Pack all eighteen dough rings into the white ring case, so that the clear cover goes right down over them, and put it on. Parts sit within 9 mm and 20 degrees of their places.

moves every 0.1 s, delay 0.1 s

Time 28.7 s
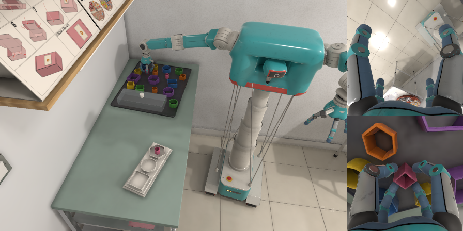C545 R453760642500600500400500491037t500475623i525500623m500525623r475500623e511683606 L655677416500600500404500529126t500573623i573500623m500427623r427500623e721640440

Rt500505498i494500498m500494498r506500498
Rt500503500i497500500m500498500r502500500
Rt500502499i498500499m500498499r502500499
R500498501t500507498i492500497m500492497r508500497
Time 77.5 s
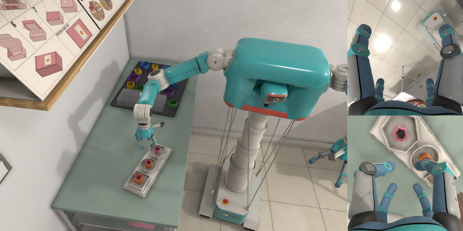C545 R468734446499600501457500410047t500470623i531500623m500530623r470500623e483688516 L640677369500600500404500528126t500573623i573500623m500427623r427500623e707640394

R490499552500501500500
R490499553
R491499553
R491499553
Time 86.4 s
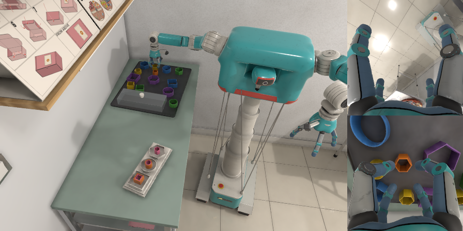C545 R469746639501600500418500442049t500469623i531500623m500531623r469500623e539691618 L634677400500600500405500531126t500573623i573500623m500427623r427500623e701640422

hold
hold
R499506501500501501500
R497513501500502500500
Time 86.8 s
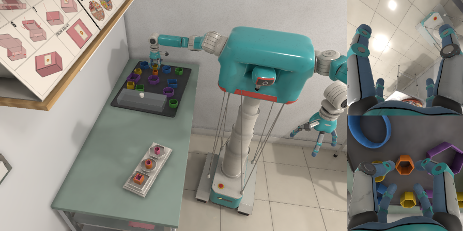C545 R469748639500600500418500442049t500469623i531500623m500531623r469500623e538691617 L634677400500600500405500531126t500573623i573500623m500427623r427500623e701640422

R497520500
R498523500
R500521500
R500514500
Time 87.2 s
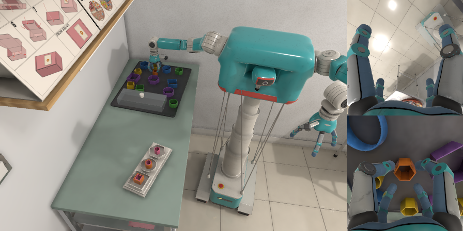C545 R468756639501600500417500444049t500469623i531500623m500531623r469500623e536694615 L634677400500600500405500531126t500573623i573500623m500427623r427500623e701640422

R500507500
hold
hold
hold
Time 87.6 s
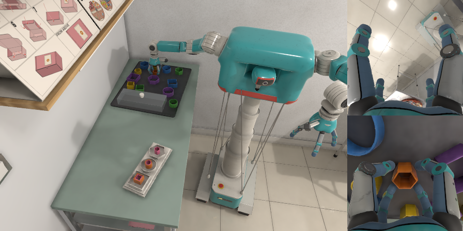C545 R468761639500600500417500444049t500469623i531500623m500531623r469500623e535696614 L634677400500600500405500531126t500573623i573500623m500427623r427500623e701640422

Rt500508500i495500500m500492500r508500500
Rt500511500m500489500r511500500
Rt500507500i495500500r507500500
Rt500505500i494500500r506500500
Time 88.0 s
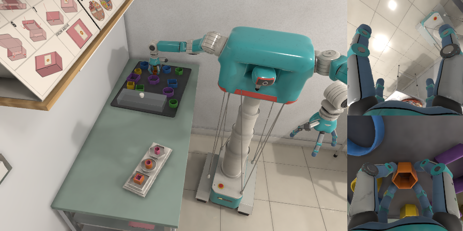C545 R468761639500600500417500444038t500475623i528500623m500526623r474500623e535696614 L634677400500600500405500531126t500573623i573500623m500427623r427500623e701640422

Rt500499500i494500500m500500499r500500499
R501498501t500503499i496500499m500494498r505500498
R500491501t500508497i490500496m500487495r512500495
R500481500t500512495i486500493m500482493r517500493
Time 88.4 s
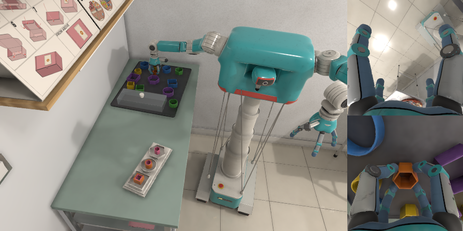C545 R468760639500600500417500444036t500476624i525500624m500525624r475500623e535696614 L634677400500600500405500531126t500573623i573500623m500427623r427500623e701640422

R500467500t500509496i489500495m500486495r513500495
R501458498
R501459484
R502467467500499500500i489500496r513500495
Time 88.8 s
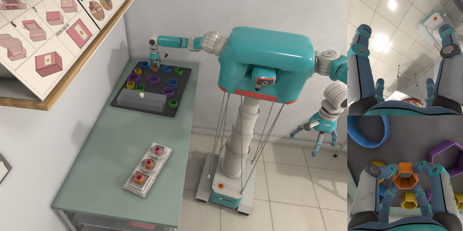C545 R468748639500600500417500444033t500477623i524500623m500524623r477500623e538691618 L634677400500600500405500531126t500573623i573500623m500427623r427500623e701640422

R503479454500498500500t500510496i488500495m500485494r514500494
R503490448499498500500t500511496i486500494m500483493r516500494
R503498445499498500500t500512495i484500493m500482492r517500493e502516491
R503499445499498500500e499518489
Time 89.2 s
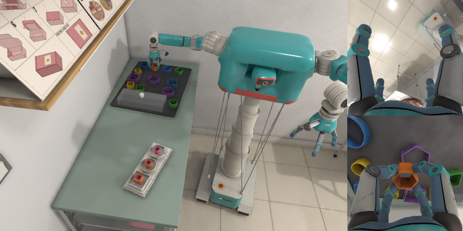C545 R470738620500600501419500442033t500477623i524500623m500524623r477500623e542691618 L634677400500600500405500531126t500573623i573500623m500427623r427500623e701640422

R503499446499498500500
R503499445500497500500m499482492
R503499446500497499500
R503499446e485504494
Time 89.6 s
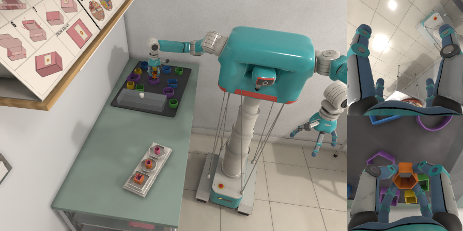C545 R471738596499600500421500439033t500477623i524500623m500524623r477500623e540698613 L634677400500600500405500531126t500573623i573500623m500427623r427500623e701640422

R503499446499498500500e481495498
R504499446499497500500e477493498
R504499446e472492495
R503499445500498500500e466490492
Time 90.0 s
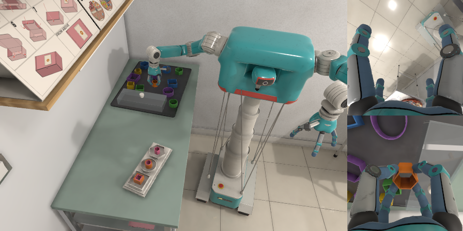C545 R473738572500600500423500436033t500477623i524500623m500524623r477500623e532698611 L634677400500600500405500531126t500573623i573500623m500427623r427500623e701640422

R503498446500498500500e463491488
R503498446499498500500e461491484
R503499445499497500500e459489479
R504499446e459491473
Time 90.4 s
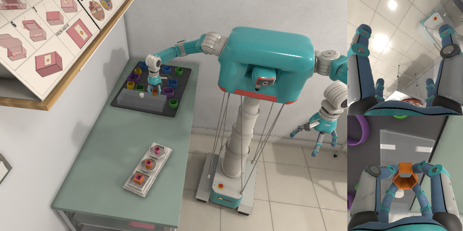C545 R474738548500600501425500434033t500477623i524500623m500524623r477500623e516694606 L634677400500600500405500531126t500573623i573500623m500427623r427500623e701640422

R504499446499498499500
R504498445499498499500e464500461
R503498446500498500500m499482493e465495459
R503499446500497500500m499482493e471501456
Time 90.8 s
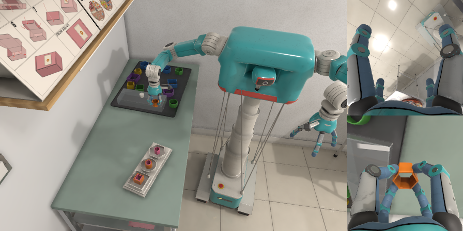C545 R476738523500600500427500432033t500477623i524500623m500524623r477500623e499692592 L634677400500600500405500531126t500573623i573500623m500427623r427500623e701640422

R504499446499497500500m499482493
R504498446499498500500m499482492
R504498446499498500500m499482492e481498449
R504499445499497500500m498482492e485498448
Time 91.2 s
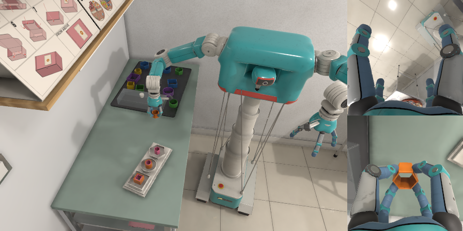C545 R477738499500600501429500429033t500477623i524500623m500524623r477500623e488694570 L634677400500600500405500531126t500573623i573500623m500427623r427500623e701640422

R504498445m498482493
R505498445500498500500m498482493
R504498446500497500500m498482493
R504500447499497500500m498482492
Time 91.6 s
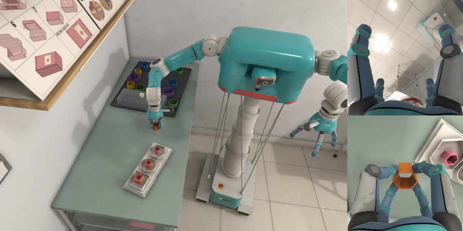C545 R479738475500600501432500427033t500477623i524500623m500524623r477500623e484695546 L634677400500600500405500531126t500573623i573500623m500427623r427500623e701640422

R504505451499498500500m498482492
R504510459499498500500m498482492
R502513473m498482492
R501512487m498482492
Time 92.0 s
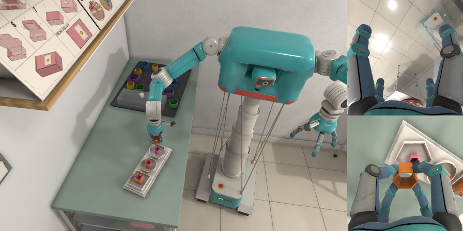C545 R480741453500600500434501425033t500477623i524500623m500524623r477500623e487696525 L634677400500600500405500531126t500573623i573500623m500427623r427500623e701640422

R501507496m498482492
Rm498482492
Rm498482492
Rm498482492
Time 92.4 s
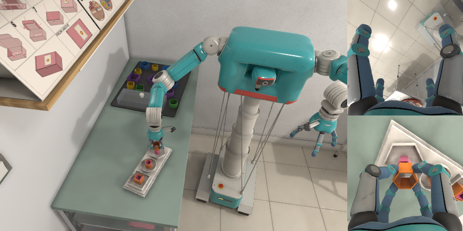C545 R480745450500600500435500424033t500477623i524500623m500524623r477500623e489697521 L634677400500600500405500531126t500573623i573500623m500427623r427500623e701640422

Rm498482492
Rm498482493
Rm498482493
R500498502m498482492
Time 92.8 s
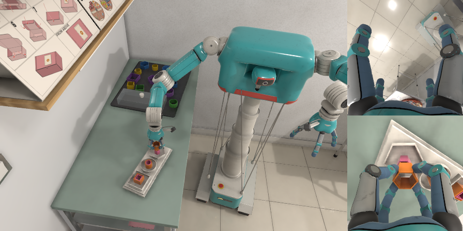C545 R480745450500600500435500424033t500477623i524500623m500524623r477500623e489697521 L634677400500600500405500531126t500573623i573500623m500427623r427500623e701640422

Rm498482492
Rm498482492
Rm498482492
Rm497482492
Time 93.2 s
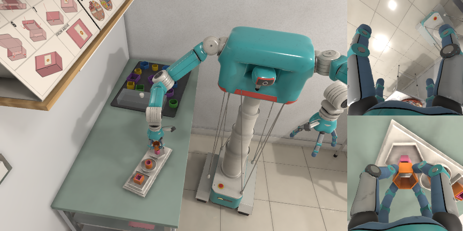C545 R480745450500600500435500424033t500477623i524500623m500524623r477500623e489697522 L634677400500600500405500531126t500573623i573500623m500427623r427500623e701640422

R501499501m497482492
R502500502500499500500m497482492
R502502502500498500500m497482492
R501504502m497482492
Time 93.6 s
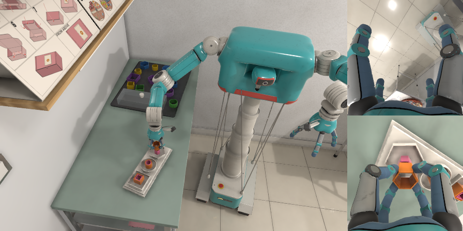C545 R480745450500600500435500424033t500477623i524500623m500524623r477500623e489697522 L634677400500600500405500531126t500573623i573500623m500427623r427500623e701640422

R501507501m497482492
R501510501m497482492
R500512501500499500500m497482492
R500514501m497482493
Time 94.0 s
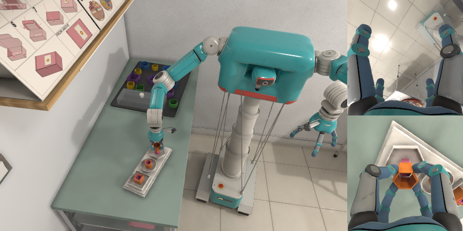C545 R481749450500600500436500423033t500477623i524500623m500524623r477500623e490699522 L634677400500600500405500531126t500573623i573500623m500427623r427500623e701640422

R500514501m497482493
R501512501m497482492
R501508501m497482492
R500503501i485499494m497482492
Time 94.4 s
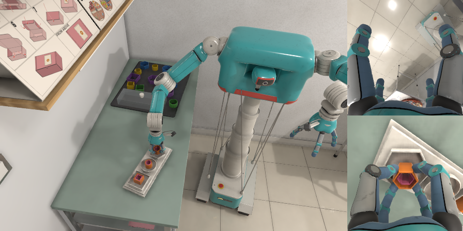C545 R481755450500600500437500423033t500477623i524500623m500524623r477500623e491701522 L634677400500600500405500531126t500573623i573500623m500427623r427500623e701640422

Ri485499494m497482492r518499493
Ri485499494m497482493
Ri485499494m497482493
Rt500506498i492500498m498491497r509500497
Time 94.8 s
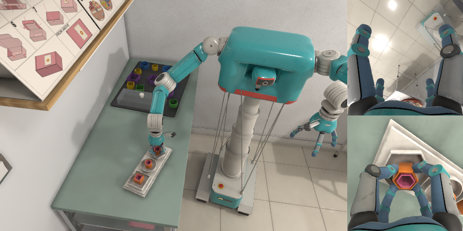C545 R481756450500600500437500423033t500477623i524500623m500524623r477500623e491701522 L634677400500600500405500531126t500573623i573500623m500427623r427500623e701640422

R500499500500499500500t500499500i499500500m500499500r500500499
Rt500498500i501500500m500501500r499500500
R500499501500500500500t500497500i503500500m500503500r498500500
R500495501t500497500i504500500m500504500r497500500
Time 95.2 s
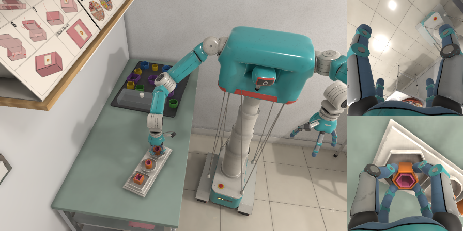C545 R481756450500600500437500422036t500475623i525500623m500525624r475500623e491701522 L634677400500600500405500531126t500573623i573500623m500427623r427500623e701640422

R500487501t500493500i508500500m500508500r492500500
R500476503t500492500i508500500m500509500r491500500
R500466507
R499466519i503500500m500503499
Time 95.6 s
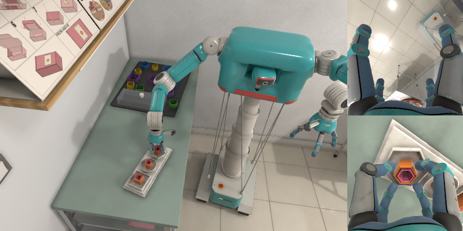C545 R481751451500600500437500422049t500469623i532500623m500532624r469500623e490699523 L634677400500600500405500531126t500573623i573500623m500427623r427500623e701640422

R498474536
R497485549t500499500
R496493553
R496497554
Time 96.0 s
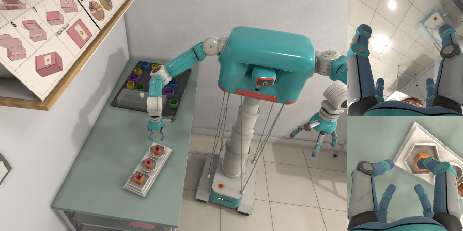C545 R480740464500600500437500422055t500466623i535500623m500535623r465500623e485696536 L634677400500600500405500531126t500573623i573500623m500427623r427500623e701640422

R497499553
R497499553500501500500
R496499553
R496499553
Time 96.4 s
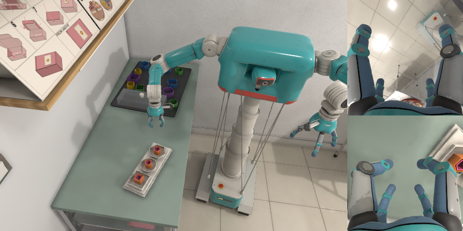C545 R478740488500600500437500422056t500465623i535500623m500535623r465500623e484692560 L634677400501600500405500531126t500573623i573500623m500427623r427500623e701640422

R497499553
R497499553
R497499553
R496499553
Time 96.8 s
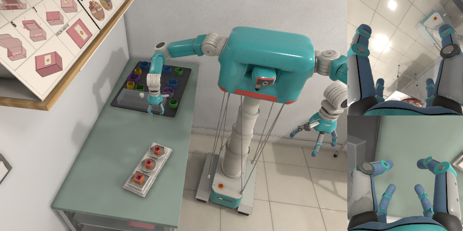C545 R477740511500600500437500422056t500465623i535500623m500535623r465500623e489684583 L634677400501600500405500531126t500573623i573500623m500427623r427500623e701640422

R496500553
R497500554
R497499553
R497499552e537500532
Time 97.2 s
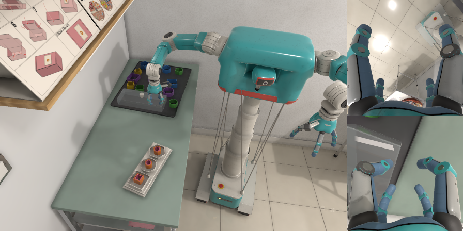C545 R475740534500600500437500422056t500465623i535500623m500535623r465500623e501678602 L634677400501600500405500531126t500573623i573500623m500427623r427500623e701640422

R496499553e545515528
R496499553e547524520
R497500553e543519515
R497500553e539513512
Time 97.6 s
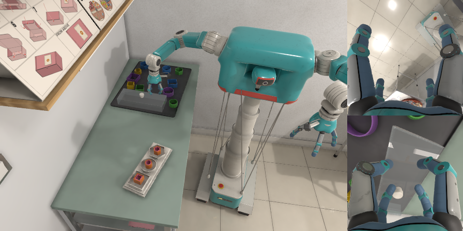C545 R474739557500600499437500422056t500465623i535500623m500535623r465500623e519683614 L634677400501600500405500531126t500573623i573500623m500427623r427500623e701640422

R497499552e534512508
R497499552e529508506
R497500552501500501500e525506504
R497500552e521504503
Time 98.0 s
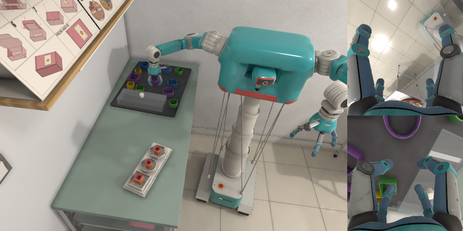C545 R472739580500600500437500422056t500465623i535500623m500535623r465500623e534688618 L634677400501600500405500531126t500573623i573500623m500427623r427500623e701640422

R497499552e516505501
R496499552500500500500e511505500
R497500552e507498503
R497499552e503497502
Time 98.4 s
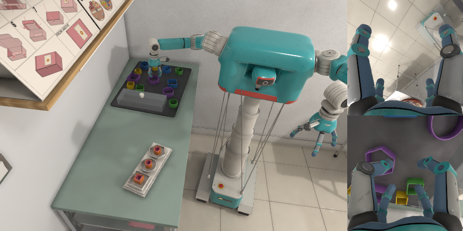C545 R471739604500600500437500422056t500465623i535500623m500535623r465500623e542690619 L634677400500600500405500531126t500573623i573500623m500427623r427500623e701640422

R496498553e499499500
R497500552e495496501
R496499552e491496500
R496499552e487496499
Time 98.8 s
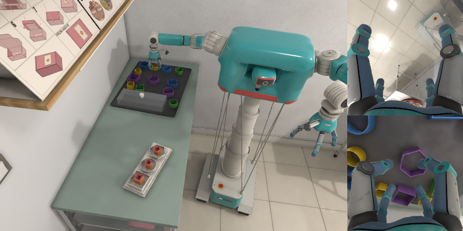C545 R469740627500600499437499422056t500465623i535500623m500535623r465500623e542688620 L634677400500600500405500531126t500573623i573500623m500427623r427500623e701640422

R497502552e483493499
R497506548
R497512542
R498516530
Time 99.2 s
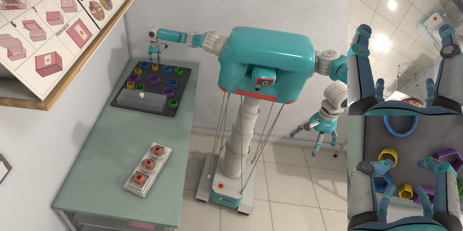C545 R468741649500600499437499422056t500465623i535500623m500535623r465500623e534685619 L634677400500600500405500531126t500573623i573500623m500427623r427500623e701640422

R499516515
R499512505
R500505501
hold
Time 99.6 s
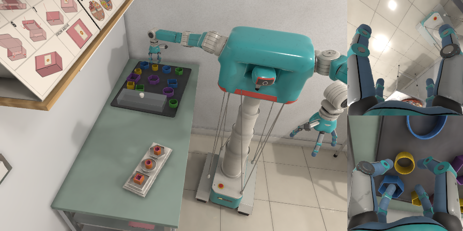C545 R467748657500600499437500422056t500465623i535500623m500535623r465500623e526684617 L634677400500600500405500531126t500573623i573500623m500427623r427500623e701640422

R500499501
hold
hold
R499506500
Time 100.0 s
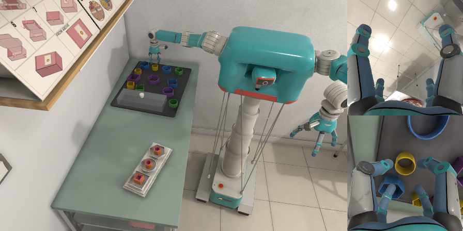C545 R467748658500600500437500422056t500465623i535500623m500535623r465500623e526684617 L634677400500600500405500531126t500573623i573500623m500427623r427500623e701640422

R499513500
R499520500
R499524500
R499521500
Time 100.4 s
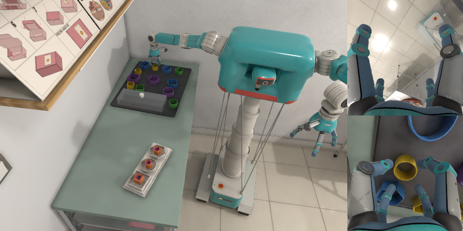C545 R467755658500600500437500422056t500465623i535500623m500535623r465500623e524686615 L634677400500600500405500531126t500573623i573500623m500427623r427500623e701640422

R500514500
R500506500
hold
R500500500
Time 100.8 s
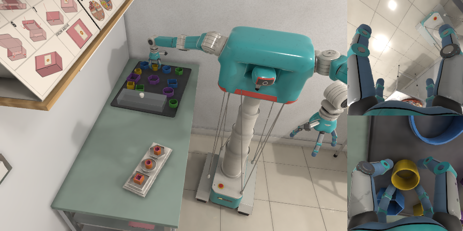C545 R467760658500600500437500422056t500465623i535500623m500535623r465500623e519687612 L634677400500600500405500531126t500573623i573500623m500427623r427500623e701640422

hold
hold
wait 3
R501499499
hold
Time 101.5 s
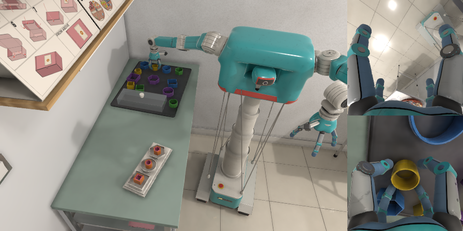C545 R466761658500600500437500422056t500465623i535500623m500535623r465500623e519688612 L634677400500600500405500531126t500573623i573500623m500427623r427500623e701640422

hold
hold
Rt500504500i495500500m500496500r505500500
Rt500511500i489500500m500489500r511500500
Rt500504499i494500498m500495499r506500498
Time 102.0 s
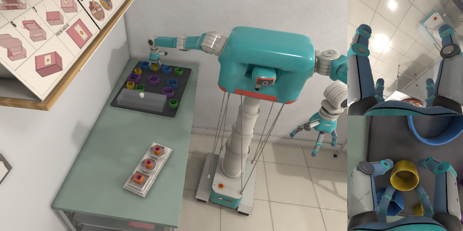C545 R467761657500600500437500422055t500466623i534500623m500534623r466500623e520688612 L634677400500600500405500531126t500573623i573500623m500427623r427500623e701640422

R500498500t500502500i497500500m500498500r503500500
R500490500t500503499i496500499m500497499r504500499
R500480501t500508498i489500497m500490497r511500497
R500467501t500512496i483500494m500484495r517500494
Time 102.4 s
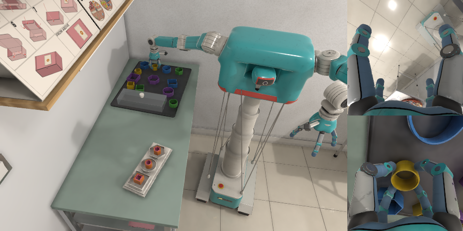C545 R467759657500600500437500422044t500471623i529500623m500529623r471500623e521688613 L634677400500600500405500531126t500573623i573500623m500427623r427500623e701640422

R500458497t500512496i482500493m500483494r518500493
R501459482
R501467466
R501480454
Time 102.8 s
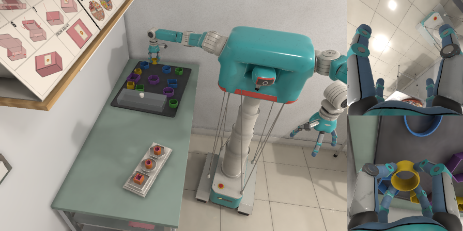C545 R467743654500600500437500422040t500473623i527500623m500527622r473500623e530684618 L634677400501600500405500531126t500573623i573500623m500427623r427500623e701640422

R501491446
R501498444e513519495
R500499444e507519492
R500500443e503517491
